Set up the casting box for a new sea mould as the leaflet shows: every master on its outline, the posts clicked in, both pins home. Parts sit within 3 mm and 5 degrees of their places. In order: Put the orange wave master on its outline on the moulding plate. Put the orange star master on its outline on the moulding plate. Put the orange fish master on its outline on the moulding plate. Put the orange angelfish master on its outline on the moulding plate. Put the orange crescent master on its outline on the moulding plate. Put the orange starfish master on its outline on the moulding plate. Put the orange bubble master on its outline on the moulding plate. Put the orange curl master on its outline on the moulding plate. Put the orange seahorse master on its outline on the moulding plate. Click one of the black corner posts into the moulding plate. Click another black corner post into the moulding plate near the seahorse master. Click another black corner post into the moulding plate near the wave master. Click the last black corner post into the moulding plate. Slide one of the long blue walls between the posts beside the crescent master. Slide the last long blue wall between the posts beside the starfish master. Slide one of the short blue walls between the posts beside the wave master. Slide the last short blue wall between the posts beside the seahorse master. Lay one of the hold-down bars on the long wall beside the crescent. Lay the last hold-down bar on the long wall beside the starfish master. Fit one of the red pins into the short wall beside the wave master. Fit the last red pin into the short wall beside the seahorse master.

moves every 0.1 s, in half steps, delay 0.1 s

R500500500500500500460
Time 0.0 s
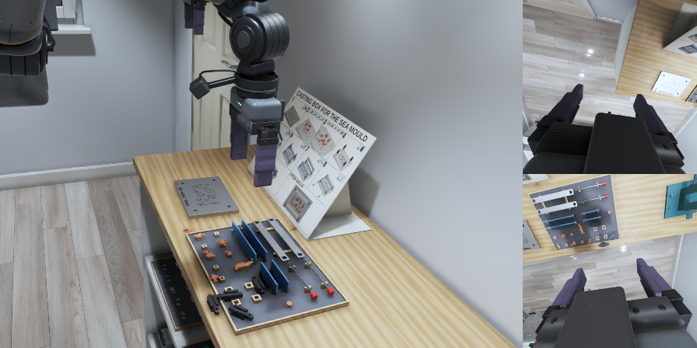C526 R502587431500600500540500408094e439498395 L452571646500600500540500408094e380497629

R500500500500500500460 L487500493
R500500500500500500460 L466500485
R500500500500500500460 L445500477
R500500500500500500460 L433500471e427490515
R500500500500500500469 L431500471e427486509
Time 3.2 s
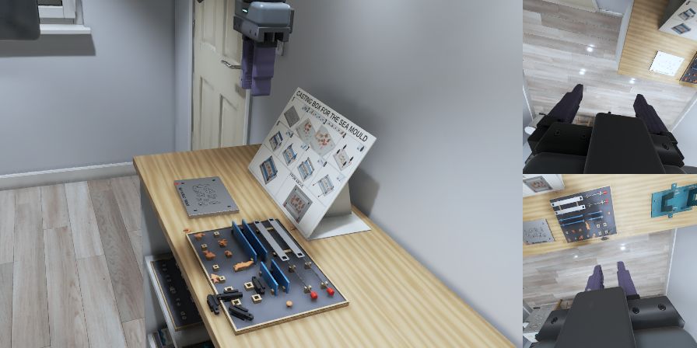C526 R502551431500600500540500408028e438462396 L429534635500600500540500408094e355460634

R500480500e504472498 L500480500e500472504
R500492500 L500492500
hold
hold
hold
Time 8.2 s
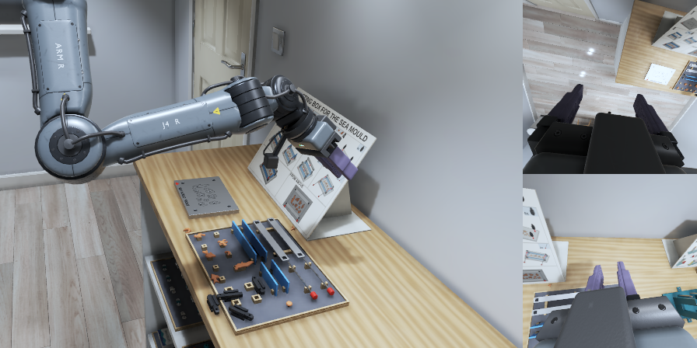C526 R550604463571570505539467414028e432581423 L449530645500600500540500408094e375457644

R454560460484516524500e457538571
R440566466487514531500e459530568
R433566473489510533500e462524564
R428564479491506535500e464518560
R420562488496504537500e466514560
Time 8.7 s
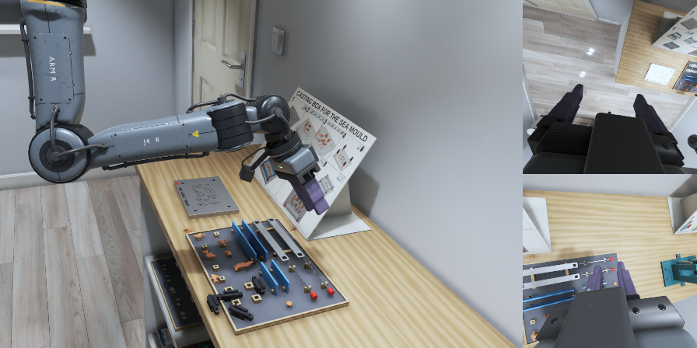C526 R533622455548587491540469414028e420589443 L449530645500600500540500408094e375457644

R421556498499502534500e469510555
R422552504501500534500e471508551
R424546508503500532500
R429540513505498530500
R435532515505496528500
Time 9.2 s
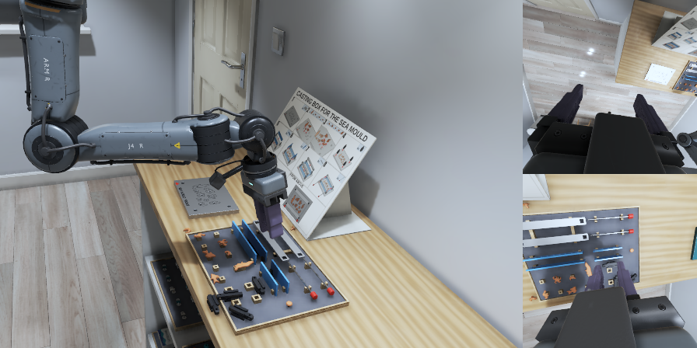C526 R512636456519598493548485413028e412591458 L449530645500600500540500408094e375457644

R443526516506496523500e483500532
R451520517506498520500e484498524
R459516514506498516500e488498521
R471512511505498512500e492498517
R480508506503498508500
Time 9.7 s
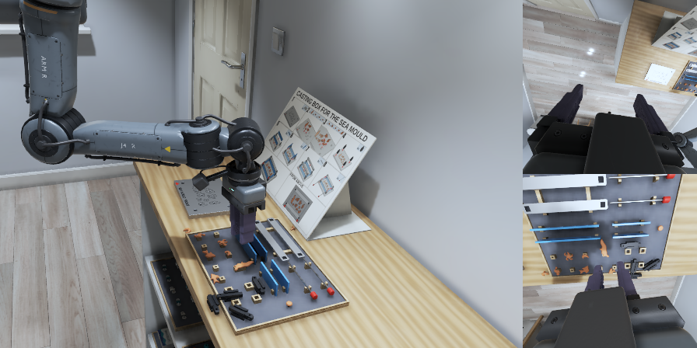C526 R499641460502600499552498414028e408591465 L449530645500600500540500408094e375456644

R490502503
R496500502500500502500
R500500502
hold
hold
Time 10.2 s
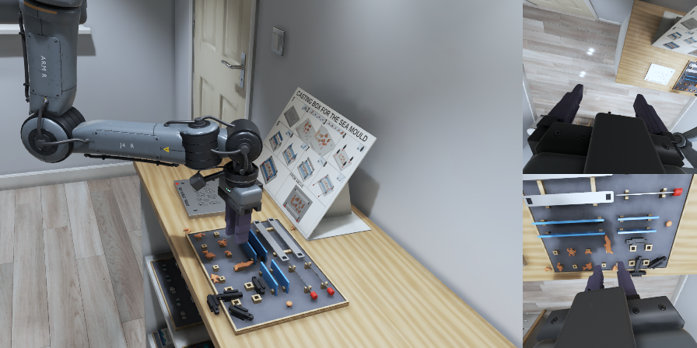C526 R498642461500600500552500415028e408591466 L449530645500600500540500408094e375456644

R502500502500502500500
R506500503500504500500
R511504509500506500500
R516510515502508500500
R516524515502508498500
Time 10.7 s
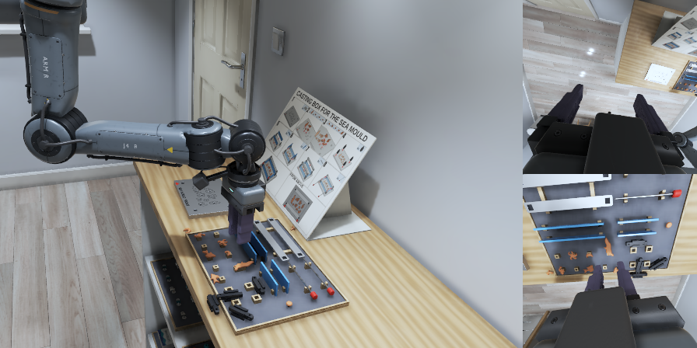C526 R500643463500600500548500412028e410591466 L449530645500600500540500408094e375456644

R511538511500506498500
R504546504
R502544502
R500536502
R500524500
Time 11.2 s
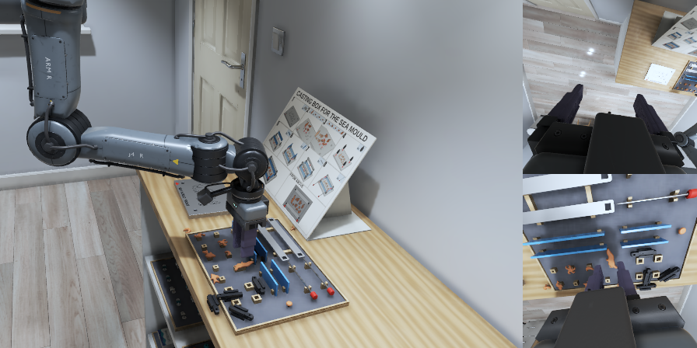C526 R502654465500600500546500411028e412591463 L449530645500600500540500408094e375456644

R500512498
hold
hold
hold
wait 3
R500510500
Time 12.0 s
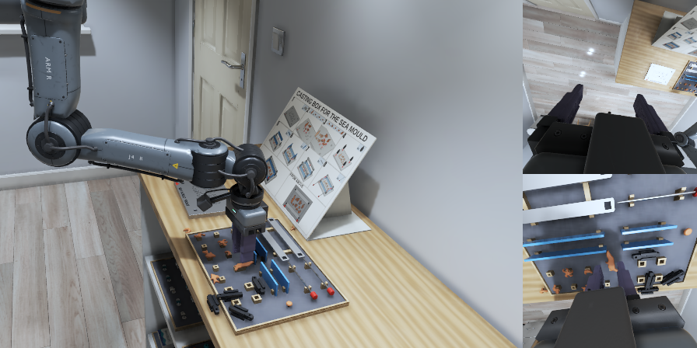C526 R502655464501600500546500411028e412591463 L449530645500600500540500408094e375456644

R500520500500500502500
R502520500
R502516500
R500514500
R498512500
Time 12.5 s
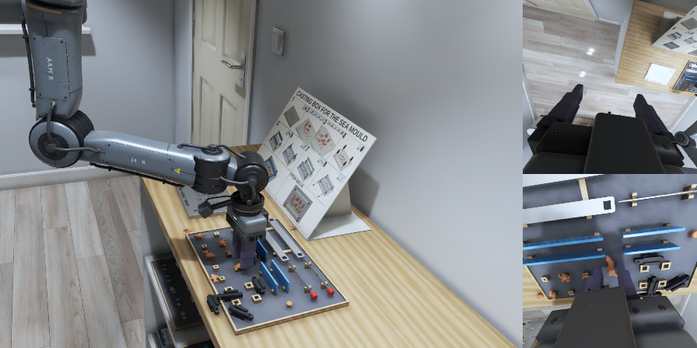C526 R502660464500600500546500411028e413591462 L449530645500600500540500408094e375456644

R500506500
hold
hold
R500500500500500500497
R500500500500500500497
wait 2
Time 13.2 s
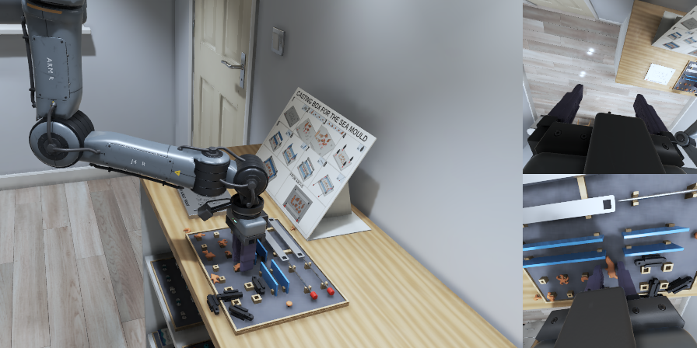C526 R502661464500600500546500411025e413591462 L449530645500600500540500408094e375456644

R500500500500500500497
hold
R500500500500500500497
hold
R498500500500500500497
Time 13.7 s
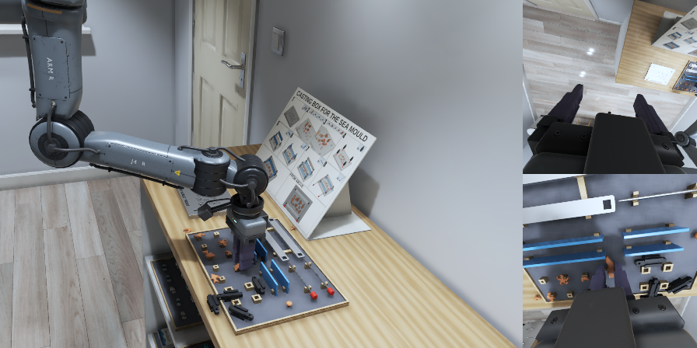C526 R502661464500600500546500411019e413591462 L449530645500600500540500408094e375456644

hold
R500500500500500500497
hold
R500500500500500500497
R500500500500500500497
R500500500500500500497
R500500500500500500497
R500500500500500500497
R500500500500500500497
R500492500500500500497
R500482500500500500497
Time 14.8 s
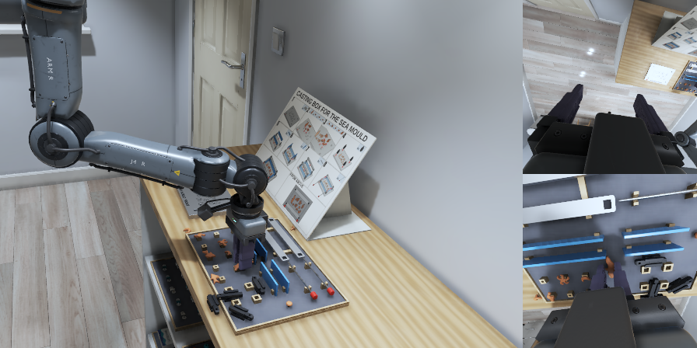C526 R502660464500600500546500411017e413591462 L449530645500600500540500408094e375456644

R498472504500500500497
R495466513500500500497
R489468531500500500497
R483476552500502500497
R476488577500502500497
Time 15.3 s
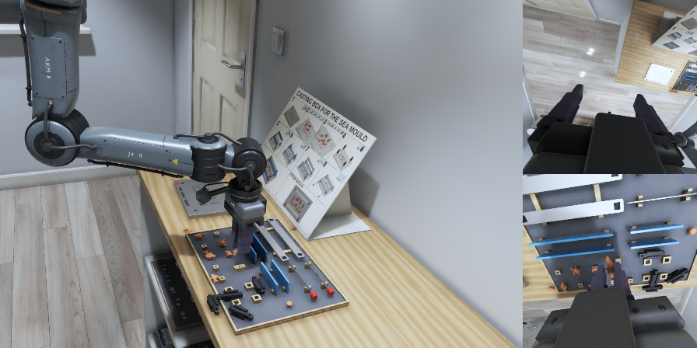C526 R500652471500600500545500411017e410591463 L449530645500600500540500408094e375456644

R469496594500502500497
R466500604
R465500608500502500500
R465500610
R465500610500502502500
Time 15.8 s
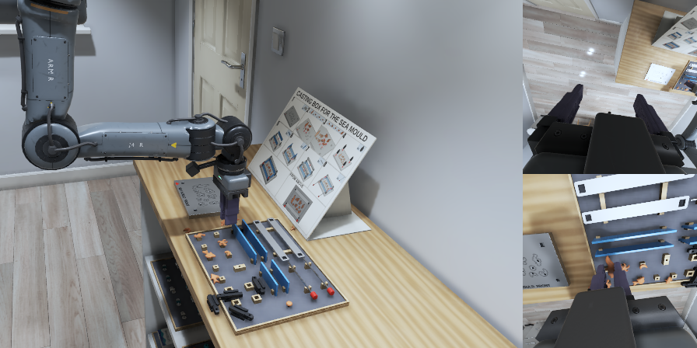C526 R490652500501600500544499410017e410591457 L449530645500600500540500408094e375456644

R465500608
R465500610502502500500
R465500608
R465502608500502500500
R465504610500502500500
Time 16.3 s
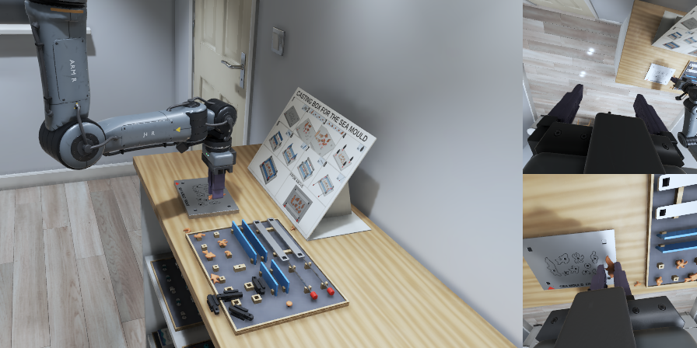C526 R480652530500600499542499409017e421591463 L449530645500600500540500408094e375456644

R467504608502502500500
R468506598
R472508585500502500500
R480508562
R488510541
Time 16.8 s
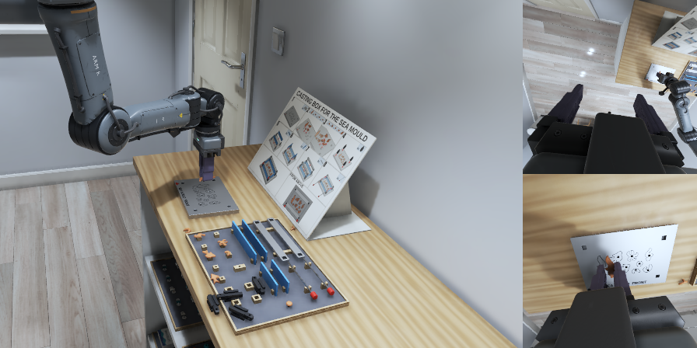C526 R472654555501600499540499408017e428590477 L449530645500600500540500408094e375456644

R494512519
R497510506
R500510500
R500510498502500500497
R500508500502500500497
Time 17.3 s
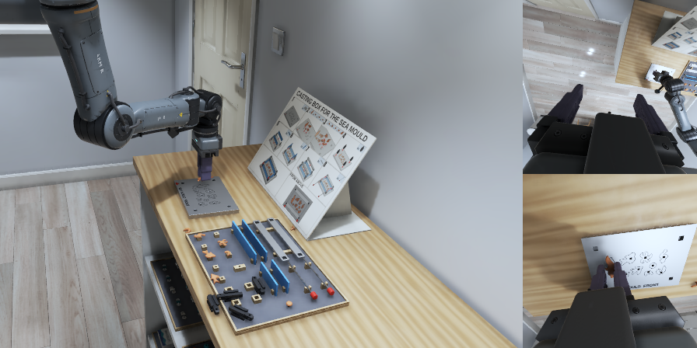C526 R472657558500600500540500408017e427589480 L449530645500600500540500408094e375456644

R500506500
R500504500
R500504500500500500497
R500502498500500500497
R500500500500500500497
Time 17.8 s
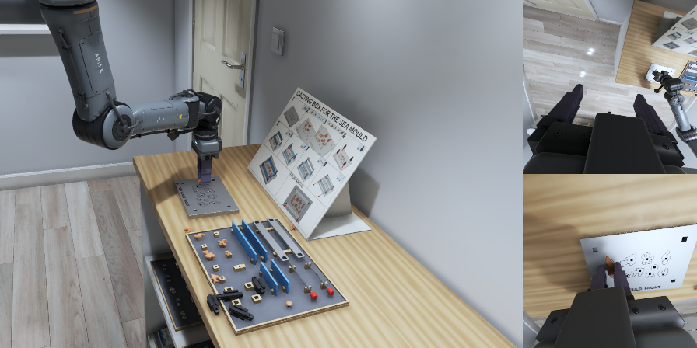C526 R472658558501600500540500408017e427589480 L449530645500600500540500408094e375456644

R500500500498500500497
R500500500500500500497
R500500500500500500497
hold
R500498500
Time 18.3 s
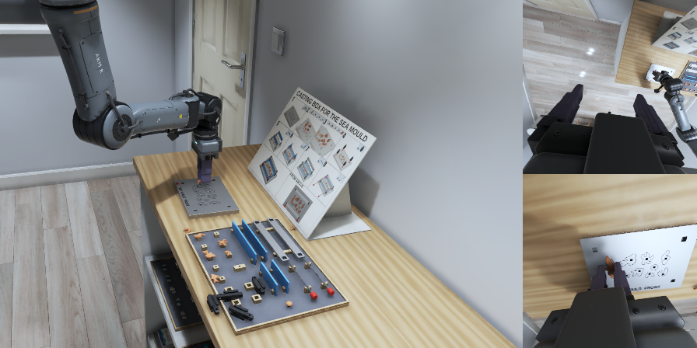C526 R471659558500600500540499408017e428589480 L449530645500600500540500408094e375456644

R498494498
R493492495
R489492491500502502500
R487494489500502502497
R489498493
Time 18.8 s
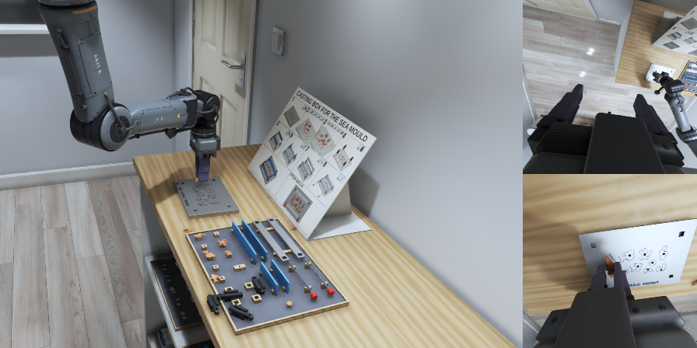C526 R469657556500600500539500408017e426590478 L449530645500600500540500408094e375456644

R494500497
R498504498
R500506500
R500506500
R500506500
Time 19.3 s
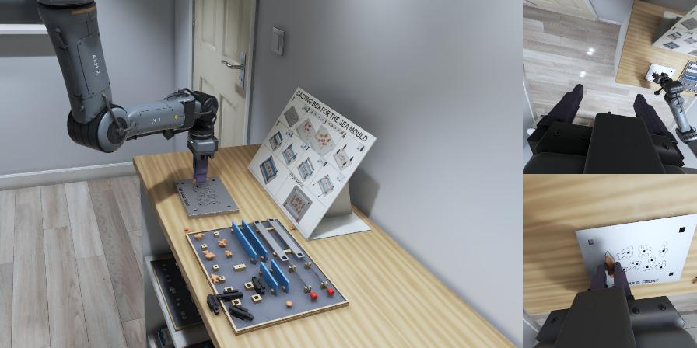C526 R469658555499600500539500408017e426590477 L449530645500600500540500408094e375456644

hold
R500502500
hold
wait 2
R500504502
R500508502500502498500
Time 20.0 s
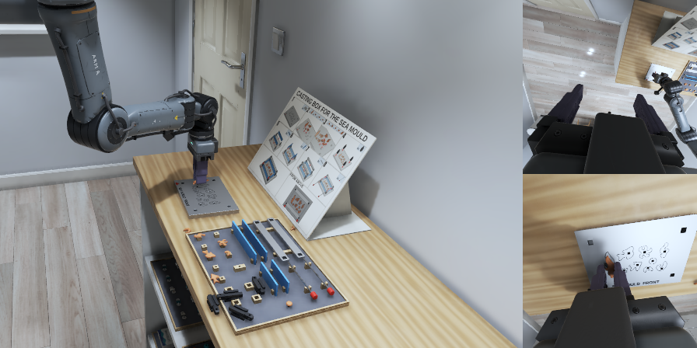C526 R469659555499600500539500408017e425590478 L449530645500600500540500408094e375456644

R500510500
R500510498
R500508500
R500508502
R500508500
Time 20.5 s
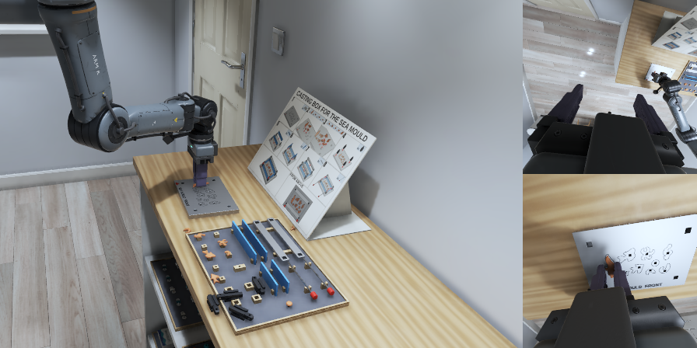C526 R469661555500600500539499408017e426590478 L449530645500600500540500408094e375456644

R500508500
hold
R500502500
R500502500502500500497
R500502500502500500497
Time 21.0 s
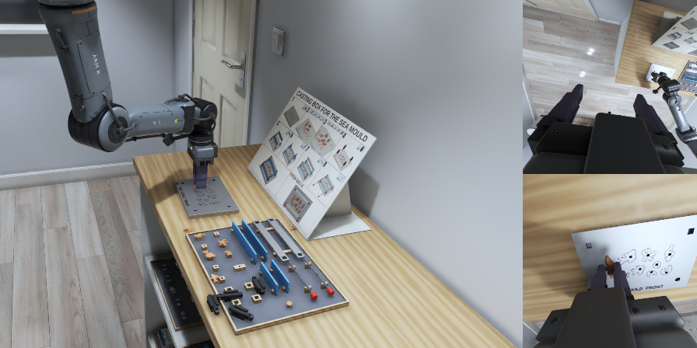C526 R469662555500600500539500408017e425590478 L449530645500600500540500408094e375456644

R500502500500500500500
R500502500500500500497
R500502500500500500497
R500502500500500500497
R500502500500500500497
hold
R500502500500500500497
R500502500500500500508
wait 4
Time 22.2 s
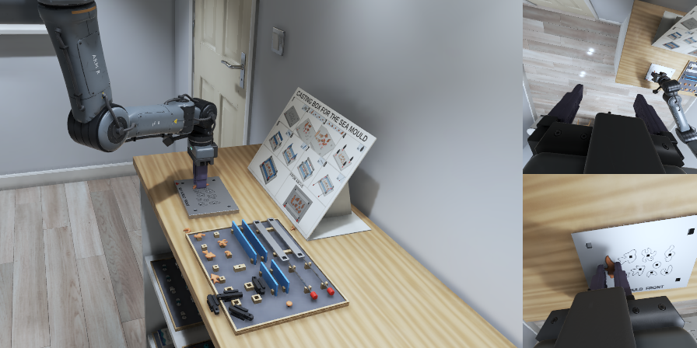C526 R469662555501600500539500408025e425590478 L449530645500600500540500408094e375456644

hold
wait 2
R500490500500500500509
R500480500
R507470493
R517462488
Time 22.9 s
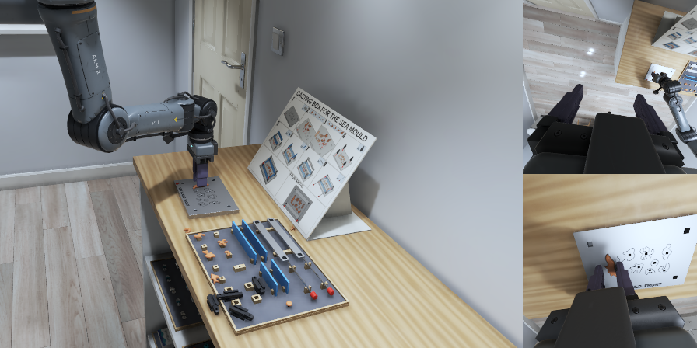C526 R469658555501600500539500408026e426590477 L449530645500600500540500408094e375456644

R538464474502500496500
R558472458503500494500
R577486442503500492500
R588496437503500490500
R594498432505500489500
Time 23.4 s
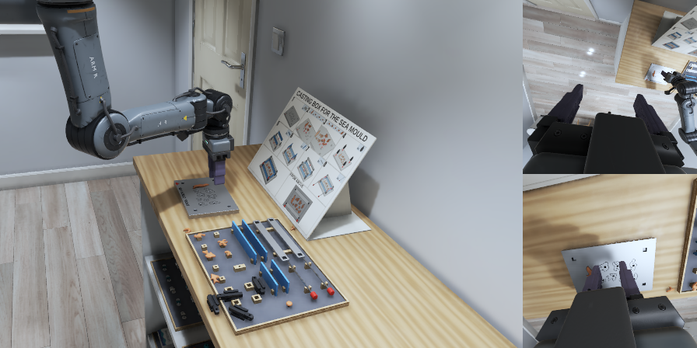C526 R486652543507600503539500408034e428591469 L449530645500600500540500408094e375456644

R596498430505500489500
R595500428503500490500
R598500430503500490500
R596500432505502487500
R594502432505502487500
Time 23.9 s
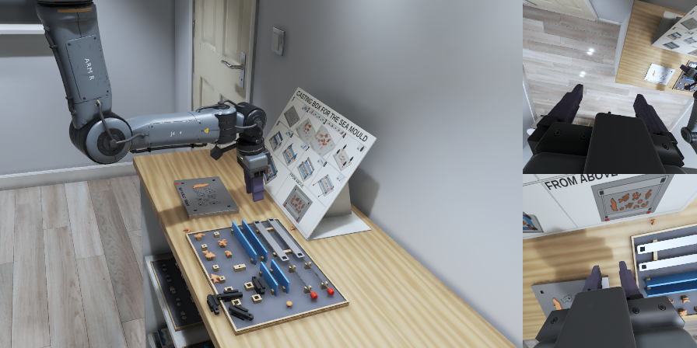C526 R513652523517598507538500408034e430591467 L449530645500600500540500408094e375456644

R584504437503500490500
R573506446503500492500
R551510463503500494500
R532512479502500496500
R515512490
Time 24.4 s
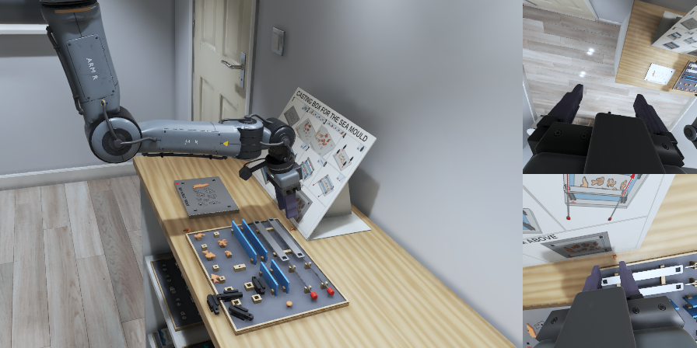C526 R530654510523597510538500408034e436590467 L449530645500600500540500408094e375456644

R506510495
R500508500
R498506500
R500504500
hold
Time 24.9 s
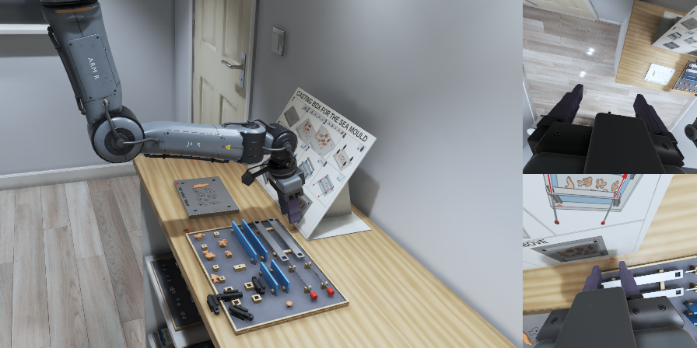C526 R531656510524597510538500408034e437590467 L449530645500600500540500408094e375456644

hold
hold
R500506500501498490483
R502514498502496480500
R502520496502496478500
R506518497502496478500
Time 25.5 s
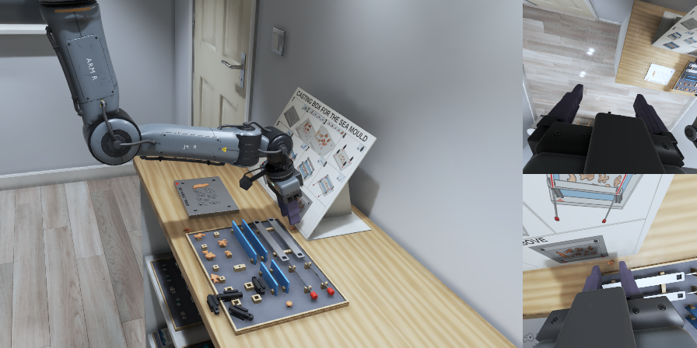C526 R531659509533594511540497408023e434590462 L449530645500600500540500408094e375456644

R506518501502498484500
R506520501501498490500
R508516501
R506510501
R504506502
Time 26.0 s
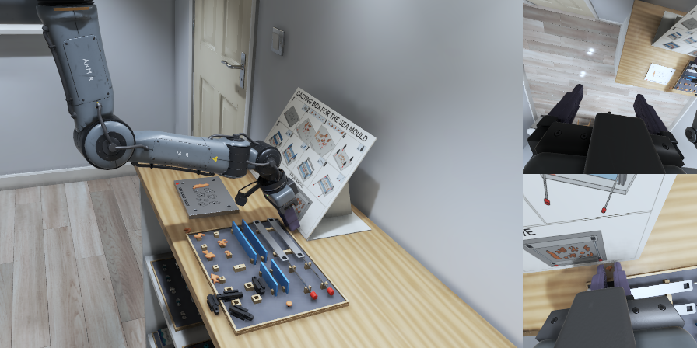C526 R533663510542590513541493409017e434590460 L449530645500600500540500408094e375456644

hold
hold
hold
R498500500500500500497
hold
R500500500
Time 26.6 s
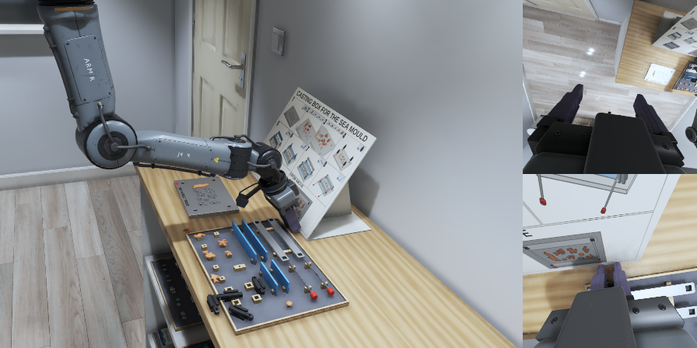C526 R533664510543590513541493409017e434590460 L449530645500600500540500408094e375456644

hold
R500500500500500500497
hold
R500500500500500500497
hold
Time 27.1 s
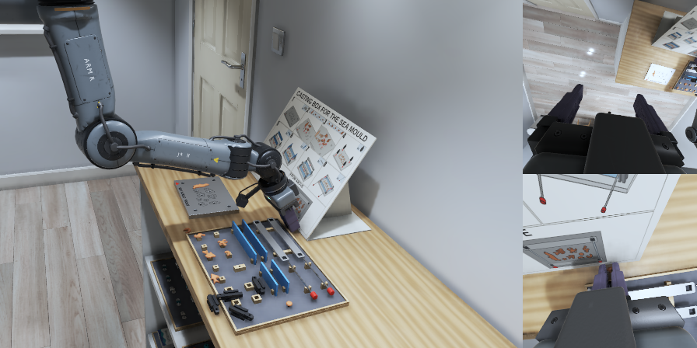C526 R533664510543590513541493409006e434590461 L449530645500600500540500408094e375456644

R500500500500500500497
hold
hold
hold
hold
hold
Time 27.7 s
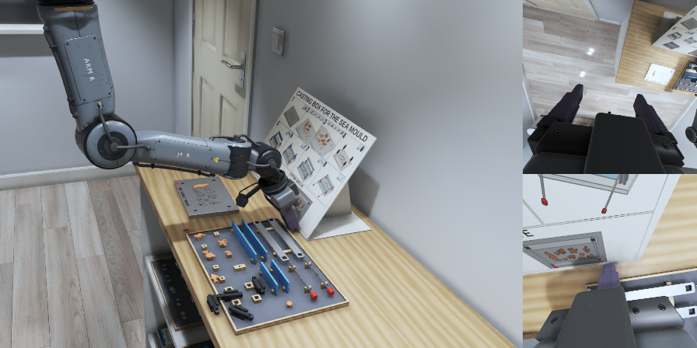C526 R533664510543590513541493409000e434590460 L449530645500600500540500408094e375456644

R498494498500500502500
R494486497500502504500
R494484497497502510500
R494488497496502520500
R500488498495502529500
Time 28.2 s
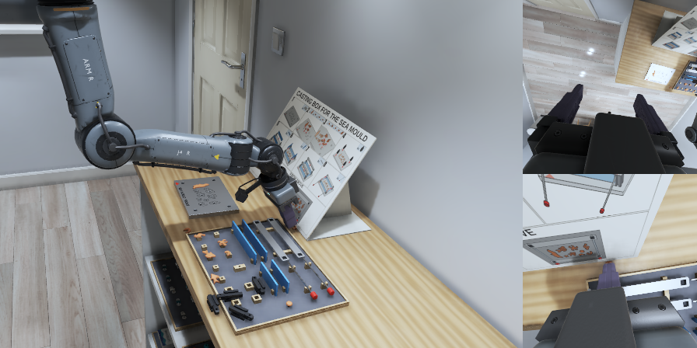C526 R532661509535593511540496409000e434590462 L449530645500600500540500408094e375456644

R498490498493502531500
R498492498495502527500
R496496500496502520500
R498498500
R500498500
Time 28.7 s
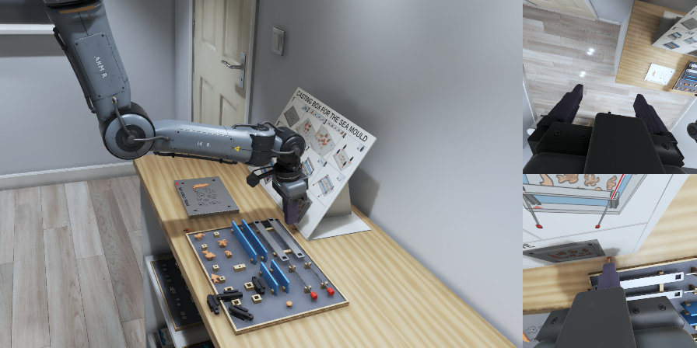C526 R532659509515599507539500408000e442588470 L449530645500600500540500408094e375456644

hold
hold
R500500500500500500530
hold
hold
hold
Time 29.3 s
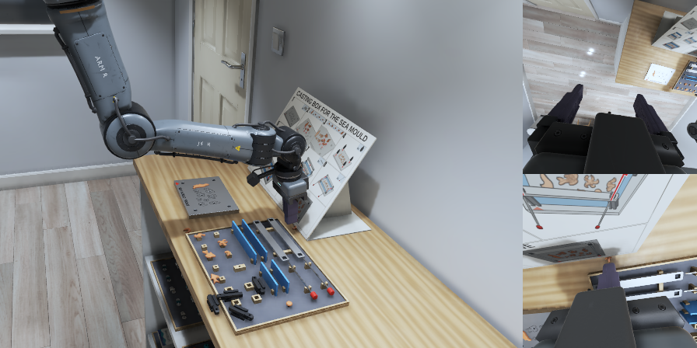C526 R531659509515599507539500408009e442588470 L449530645500600500540500408094e375456644

hold
hold
hold
hold
R502506502495502509489
R504510504490504519500
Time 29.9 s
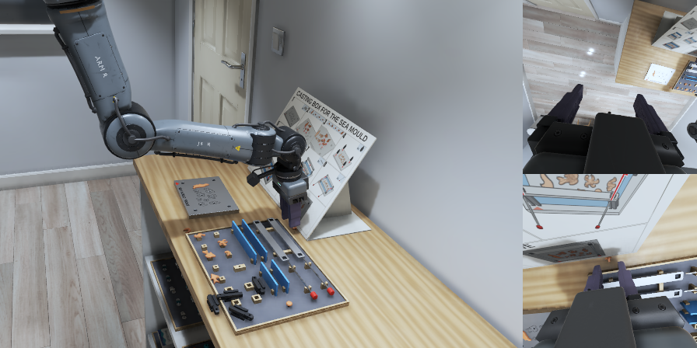C526 R531660509512599505539500408030e444588470 L449530645500600500540500408094e375456644

R509512505490504519500
R505514506490502517500
R500516502493502513500
R502516500
R500516498
